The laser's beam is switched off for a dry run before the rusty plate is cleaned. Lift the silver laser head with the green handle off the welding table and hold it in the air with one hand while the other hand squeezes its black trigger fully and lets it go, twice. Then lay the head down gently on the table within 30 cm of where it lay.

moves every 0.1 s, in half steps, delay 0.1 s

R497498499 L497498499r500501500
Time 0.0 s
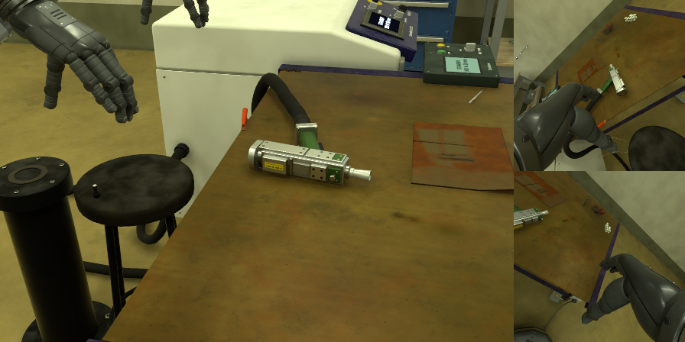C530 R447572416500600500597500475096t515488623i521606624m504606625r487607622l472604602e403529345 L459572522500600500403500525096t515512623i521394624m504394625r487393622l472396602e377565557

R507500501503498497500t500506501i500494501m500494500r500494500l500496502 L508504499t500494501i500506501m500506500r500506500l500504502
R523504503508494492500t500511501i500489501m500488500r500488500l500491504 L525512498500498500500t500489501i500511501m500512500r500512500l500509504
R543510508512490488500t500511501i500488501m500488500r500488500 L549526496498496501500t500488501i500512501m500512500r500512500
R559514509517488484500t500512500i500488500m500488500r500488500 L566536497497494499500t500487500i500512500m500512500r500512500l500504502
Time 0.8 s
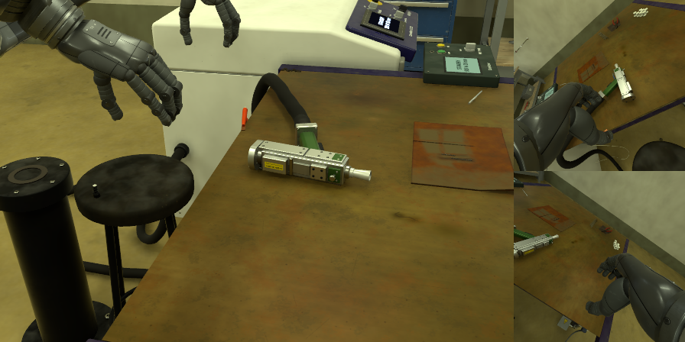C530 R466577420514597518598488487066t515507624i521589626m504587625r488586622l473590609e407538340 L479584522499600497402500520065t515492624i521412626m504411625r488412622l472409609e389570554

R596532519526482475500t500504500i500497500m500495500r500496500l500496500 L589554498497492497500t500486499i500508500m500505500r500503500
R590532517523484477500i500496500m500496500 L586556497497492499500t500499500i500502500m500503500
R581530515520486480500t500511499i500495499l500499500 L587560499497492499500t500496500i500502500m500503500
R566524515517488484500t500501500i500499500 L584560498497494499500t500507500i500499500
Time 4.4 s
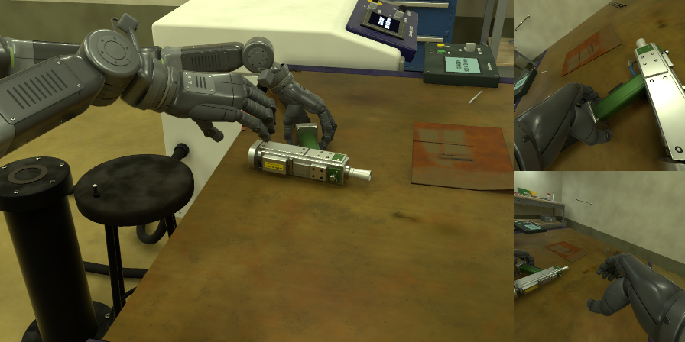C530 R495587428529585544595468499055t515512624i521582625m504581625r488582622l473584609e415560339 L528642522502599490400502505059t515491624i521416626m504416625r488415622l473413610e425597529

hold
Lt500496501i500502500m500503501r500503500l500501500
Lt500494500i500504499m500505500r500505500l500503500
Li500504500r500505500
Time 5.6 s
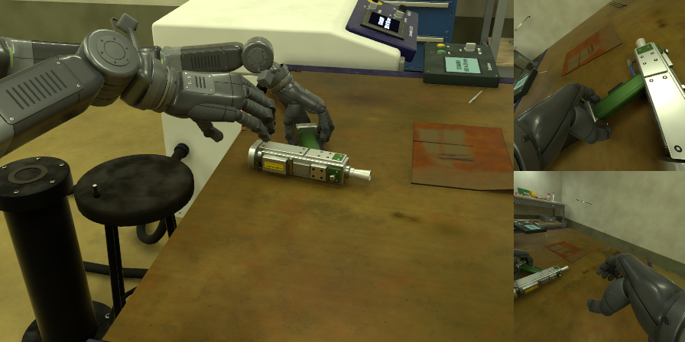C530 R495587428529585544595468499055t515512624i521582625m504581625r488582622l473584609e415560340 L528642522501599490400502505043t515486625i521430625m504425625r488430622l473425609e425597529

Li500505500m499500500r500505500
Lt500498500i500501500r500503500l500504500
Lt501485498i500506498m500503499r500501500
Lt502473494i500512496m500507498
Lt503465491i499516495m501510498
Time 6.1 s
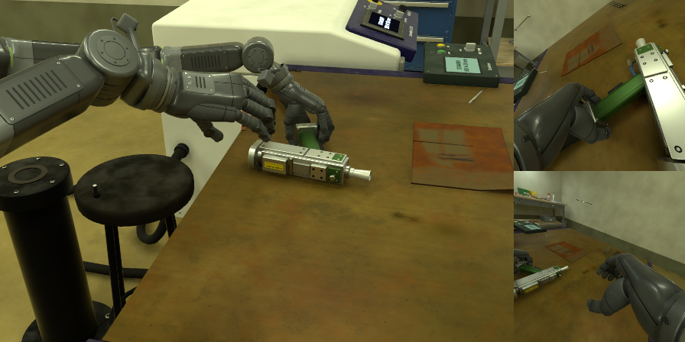C530 R495587428529585544595468499055t515512624i521582625m504581625r488582622l473584609e415560340 L528642522501599490400501505039t515483624i521433625m504426625r488434622l473432609e426597528

Li499516495
Lt502466491i499518495m500511498r500502500l500502500
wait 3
L497490499
L497476499
L499460498
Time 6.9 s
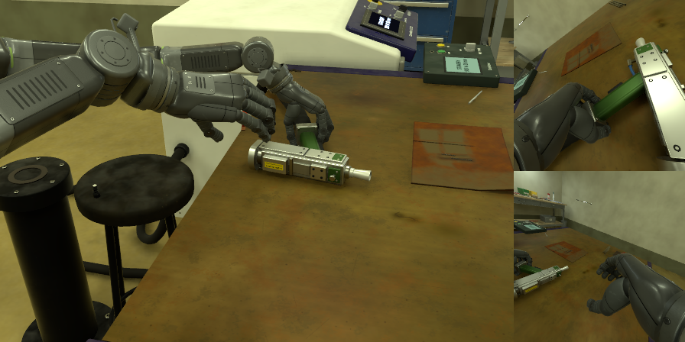C530 R495588428529585544595468499055t515512624i521582625m504581625r488582622l473584609e415560340 L528642522501599490400501505038t515483625i520433626m504426625r488436622l473433609e425597529

L497444497
R494494496 L493432494
L492424492500502500500e504470505
L493410488502504499500
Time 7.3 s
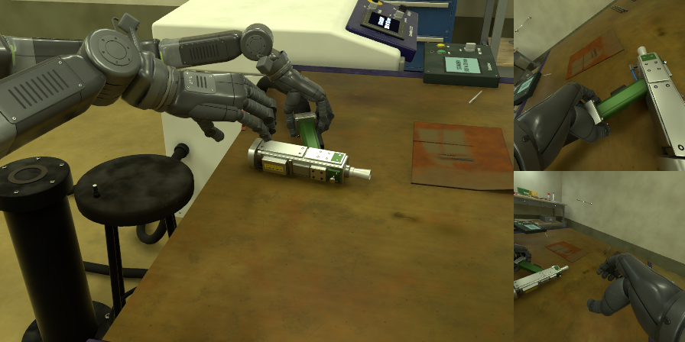C530 R495587428529585544595468499055t515512624i521582625m504581625r488582622l473584609e415560339 L528632522501600490400502505039t515483625i520432626m503426625r487436622l473434609e425593531

L488404481503504501500t502466490i500520493m501512497
L479406468504506500500
L472416456505508502500
L470432441505510502500
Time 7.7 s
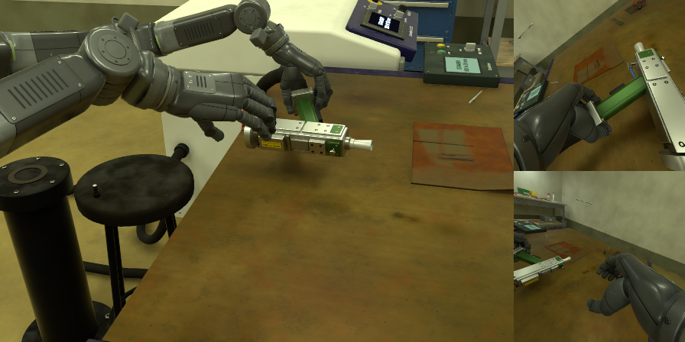C530 R495587428529585544595468499055t515512624i521582625m504581625r488582622l473584609e415560339 L525618518502600493400503508038t517483625i521433626m504426625r488436622l473434609e425589532

L469444429507508501500
L469456420507508501500t499466490i499518494
L469462415505506502500
L471468414503506503500
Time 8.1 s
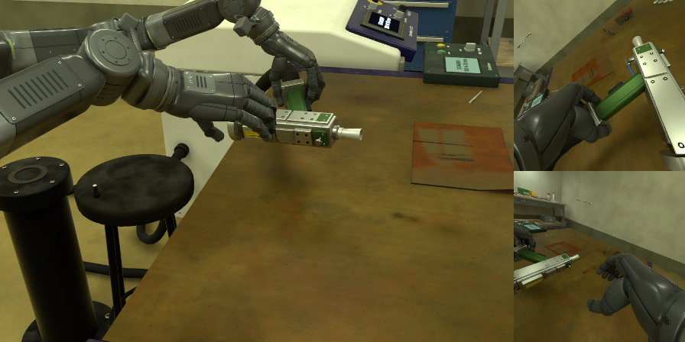C530 R496587428529585544595468499055t515512624i521582625m504581625r488582622l473584609e415560339 L520609504502600497401502513038t517483625i520433626m504426625r488436622l473434609e424587533

L473472414503506503500e518494481
L477476418
L480478424503502503500
L482482429
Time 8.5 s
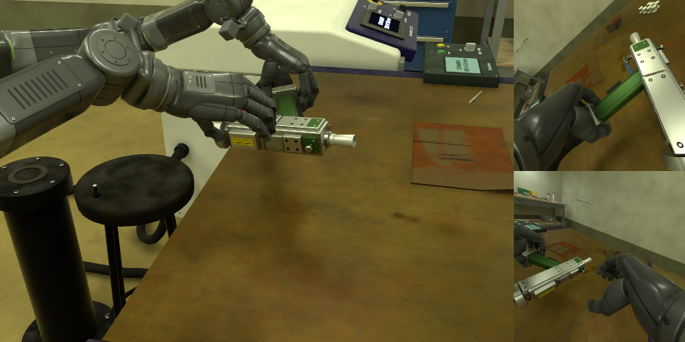C530 R495587428529585544595468499055t515512624i521582625m504581625r488582622l473584609e415560339 L515606488502600499401502515038t516483625i520433626m503426626r488436622l473434609e427586531

L483482436
L484482444501504502500t498466490
L487482451
L489486461
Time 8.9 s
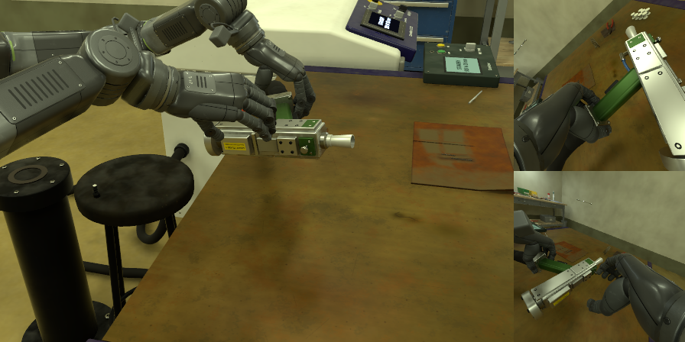C530 R495587428529585544595468499055t515512624i521582625m504581625r488582622l473584609e415560339 L512605476501600500401501516038t516483625i520433625m503426626r487436622l473434609e431587525

L493486468
L496486480
hold
hold
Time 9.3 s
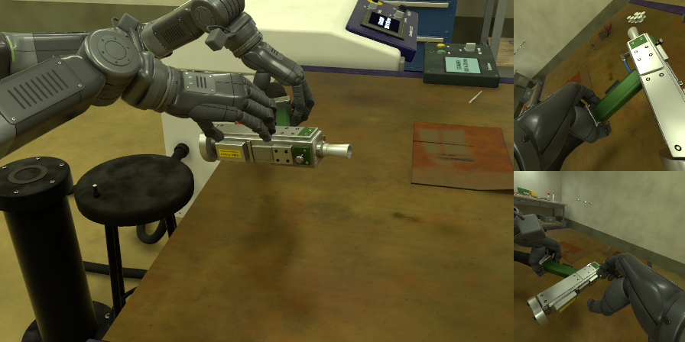C530 R496587428529585544595468499055t515512624i521582625m504581625r488582622l473584609e415560339 L512605471501600500401501516038t516483625i520433625m503426626r487436622l473434609e432588524

Lt498467490i501518494
hold
hold
hold
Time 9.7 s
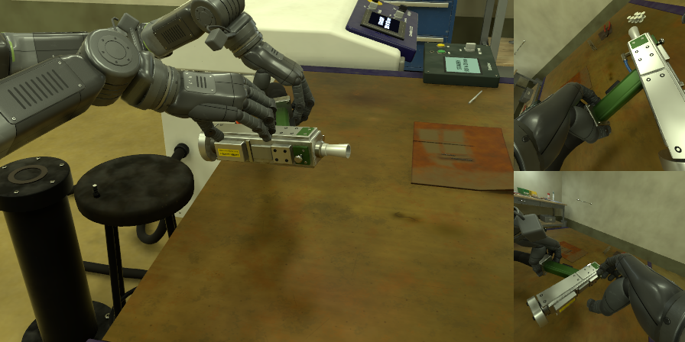C530 R496587428529585544595468499055t515512624i521582625m504581625r488582622l473584609e415560339 L512605472501600500401501516038t515483625i521433625m504426626r487436622l473434609e432588524

hold
hold
hold
hold
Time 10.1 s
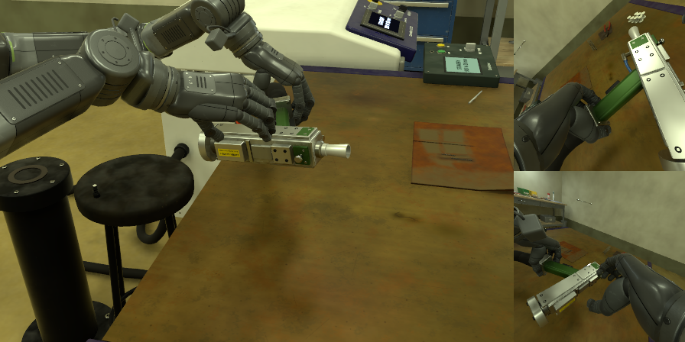C530 R496587428529585544595468499055t515512624i521582625m504581625r488582622l473584609e415560339 L512605472501600500401501516038t515483625i521433625m504426626r487436622l473434609e432588524

hold
hold
hold
Lt497467490m501513496
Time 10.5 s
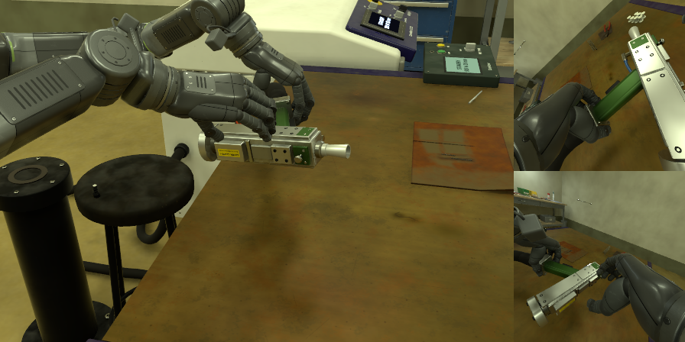C530 R496587428529585544595468499055t515512624i521582625m504581625r488582622l473584609e415560339 L512605472501600500401501516038t515483625i521433625m504426626r487436622l473434609e432588524

hold
R499496503
R504494518499500498500
R512494536499498498500
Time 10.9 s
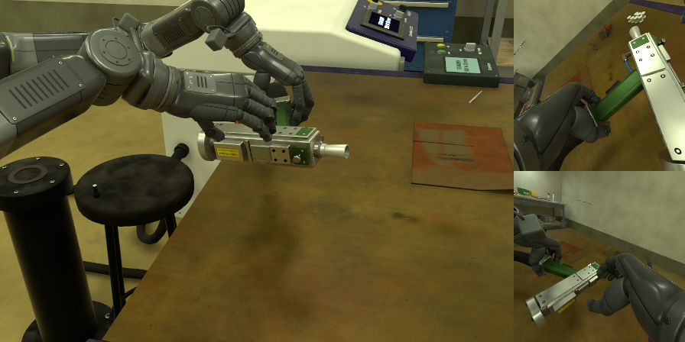C530 R496587428529585544595468499055t515512624i521582625m504581625r488582622l473584609e415560339 L512605472501600500401501516038t515483625i521433625m504426626r487436622l473434609e432588524

R519494553498496496500 L497488499
R523494562
R528496573498496496500
R532500578498496496500
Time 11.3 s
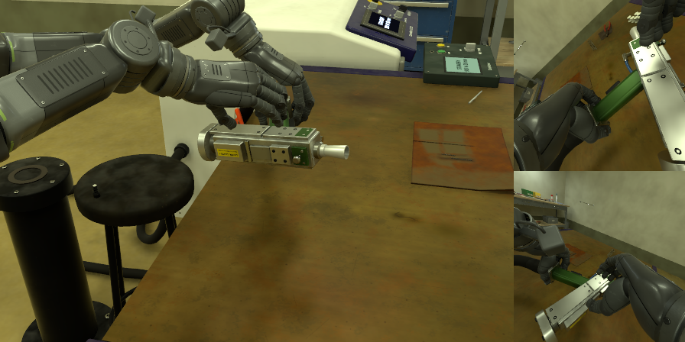C530 R501587442529585544594467502055t515512624i521582625m504581625r488582622l473584609e419560354 L512605472501600500401501516038t515483625i521433625m504426626r487436622l473434609e432588524

R534510577500496496500
R531520571500498496500
R527530558
R522538541499498498500
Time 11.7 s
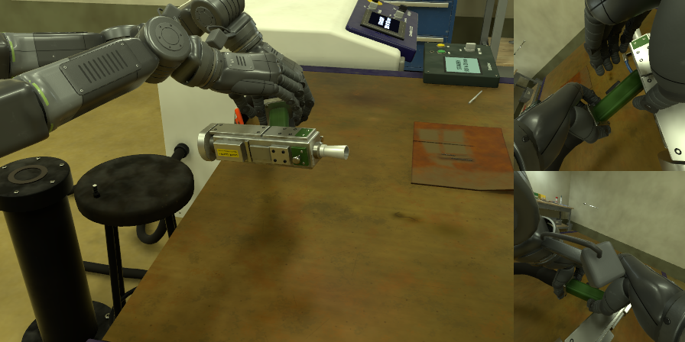C530 R508590455530585544594465504055t515512624i521582625m504581625r488582622l473584609e420562368 L512605472501600500401501516038t515483625i521433625m504426626r487436622l473434609e432588524

R516542521
R508542509
R503530501
R500522500
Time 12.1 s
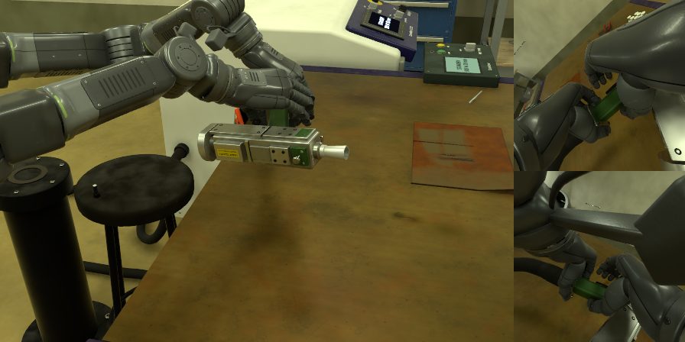C530 R512600460529585544594465505055t515512624i521582625m504581625r488582622l473584609e420569378 L512605472501600500401501516038t515483625i521433625m504426626r487436622l473434609e432588524

R498510496
hold
hold
Rt500504500i500497500m500496500r500497500l500497500
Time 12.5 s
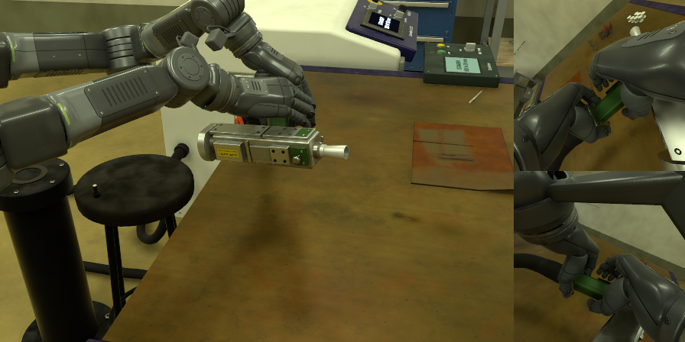C530 R512601460530585544593465505055t515512624i521582625m504581625r488582622l473584609e420570379 L512605472501600500401501516038t515483625i521433625m504426626r487436622l473434609e432588524

Rt500509500i500491500m500491500r500491500l500491500
Rt500512500i500488500m500488500r500488500l500488500
Rt500503500i500489500m500493500r500489500l500489500
Rt501506499i500500499m500501499r500498500l500498500
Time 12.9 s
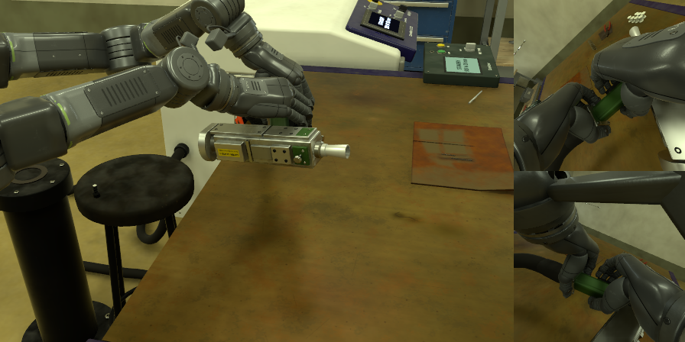C530 R512601460529585544593465505040t515517625i521573626m504572626r488571622l473572609e420570379 L512605472501600500401501516038t515483625i521433625m504426626r487436622l473434609e432588523

Rt501519496i500495498m500500498
Rt502532491i499490497m500496498
Ri499487497
Rt503530491i499484497m500491498r500498500l500498500
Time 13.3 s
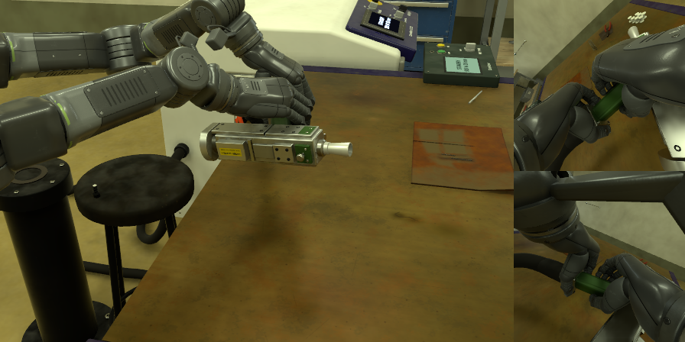C530 R512601460529585544594465505034t514523623i521572624m504572624r488572622l473574609e420570379 L512605472502600500401502516038t515482625i521432626m504425626r487436622l473434609e433587523

Ri499483497m500490498r500495500l500495500
Rt504529491i499483496
hold
Rt505529491i500485496r500495499
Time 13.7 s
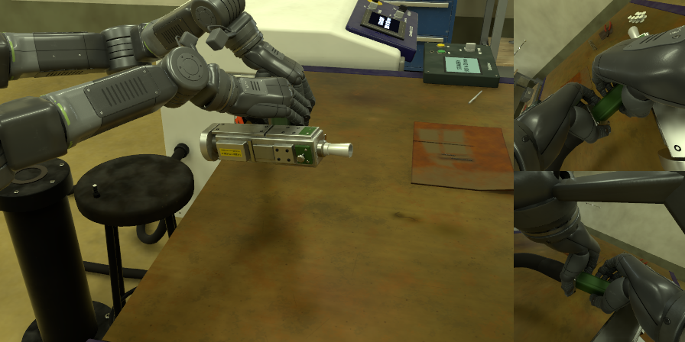C530 R512601460529585544594465506032t514523624i521570625m503570625r487569622l472569609e420570379 L512605472501600500401501516038t515482625i521432626m504425626r487436622l473434609e433587523

Rt504526492i500487497m501493498
Rt502513497i500494499m500497499r500498499
Rt499500500i499501500m500501500r500501500
Rt499499500i499502500r500502500l500501500
Ri499502500m500502500r500503500l500503500
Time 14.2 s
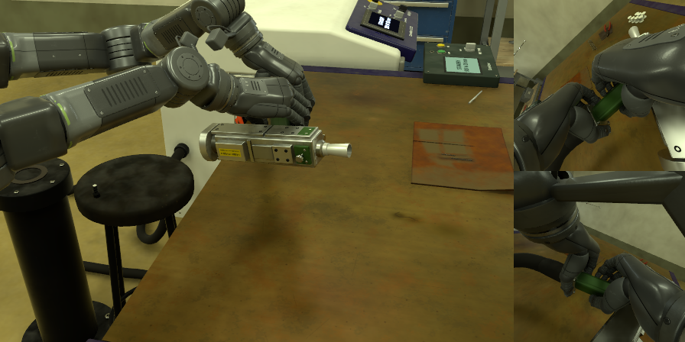C530 R512601460529585544594465505039t514518624i521572625m504571625r487569622l472569609e420570379 L512605471501600500401501516038t515482625i521433625m504425626r487436622l473434609e432588523

Rt500501500i500501500m500502500r500503500l500504500
Rt500500499i500502500m500503500r500504500l500504500
Rt500494500i500508500m500509500r500511500l500512500
Rt500494500i500510500m500507500
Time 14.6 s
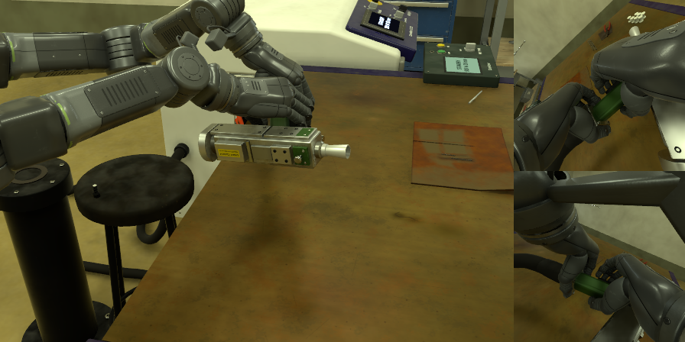C530 R512601460529585544594465505045t514516624i521576625m503576625r487575622l472576609e420570379 L512605472501600500401501516038t515482625i521433625m504425626r487436622l473434609e432588524

Ri500506500
Rt501502500i500499500m501500500r500499499l500501500
Rt501510500i500492500m501493500r500492500l500493500
Rt500514500i500488500m500488500r500488500l500489500
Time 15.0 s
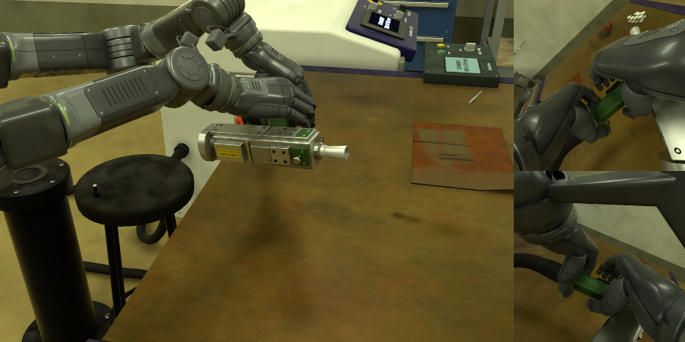C530 R512601460530585544593465505049t515515624i521579625m504579625r487579622l472581609e420570379 L512605472501600500401501516038t515482625i521433625m504425626r487436622l473434609e432588524

Rt500511500i500488500m500489500r500489500l500489500
Rt500503500i500501500m500503500r500499500l500499500
Rt502516496i500497498m500503499
Rt503528492i500491497m500499498
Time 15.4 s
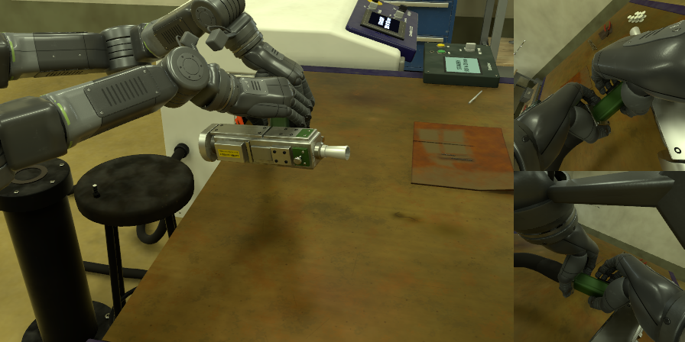C530 R512601460529585544594465505041t515519625i521575625m504575625r487572622l472574609e420570379 L512605472501600500401501516038t515482625i521433625m504425626r487436622l473434609e432588524

Rt503531490i499486496m500495498r501500500
Rt503530490i499482496m500491498r501495499l500499500 Lm501515495
Rt504528491i499482496m500492499l500495500
Rt504528491r500496499
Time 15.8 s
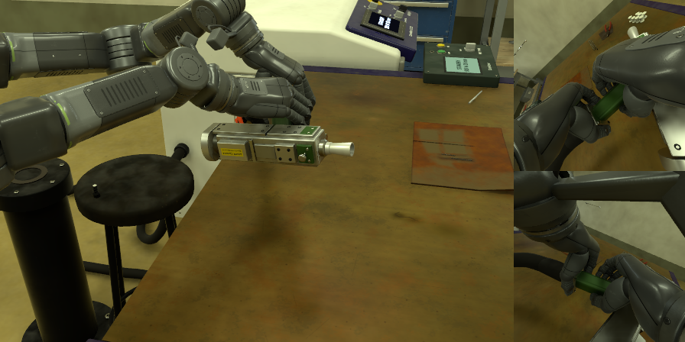C530 R512602460529585544594465506033t514524623i521572625m504571624r488570621l472574609e420570379 L512605472501600500401501516038t515482625i521432626m504425626r487436622l473434609e433587523

Rt504529490r500497499
Rt504530490i499484496
hold
Rt503521495i499489498m500496499r500498500
Rt501506499i500497500m500499500r500499500
Rt500499500i500501500m500501500r500501500l500501500
Ri500502500m500502500r500502500l500502500
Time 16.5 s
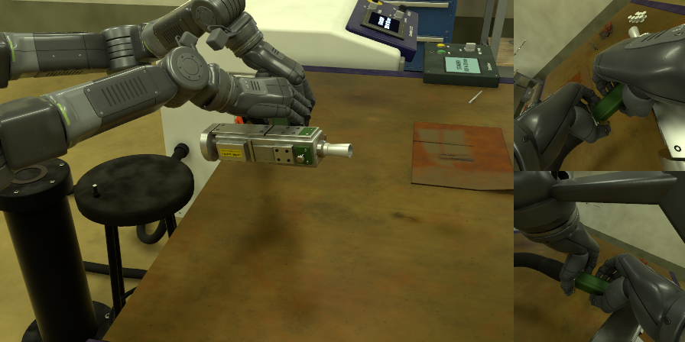C530 R512601460529585544594465506035t514521624i521572625m504571625r488569621l472570609e420570379 L512605472501600500401501516038t515482625i521432625m504425626r487436622l473434609e432588523

Rt500500499i500502500m500502500r500503500l500503500
Ri500501500m500502500r500503500l500503500
Rt500496500i500505500m500506500r500507500l500508500
Rt500496500i500507500r500507500l500509500
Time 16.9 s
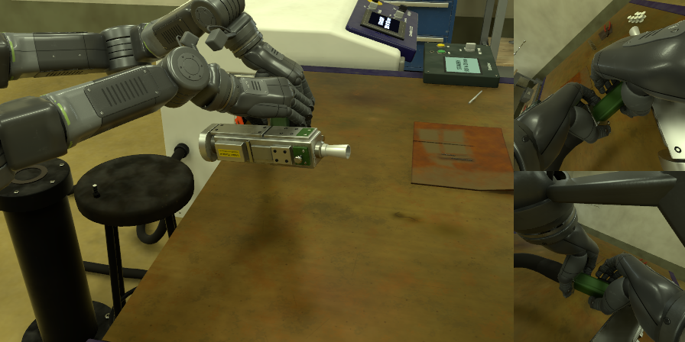C530 R512601460529585544594465505042t515518624i521575625m503574625r488573621l472573609e420570379 L512605472501600500401501516038t515482625i521433625m505425626r488436622l473434609e432588524

R495496498t500496500i500505500
Rt500498500i500501500
R493492499t500497500i500501500m501503500r500503500l500503500
R489474496r500503500
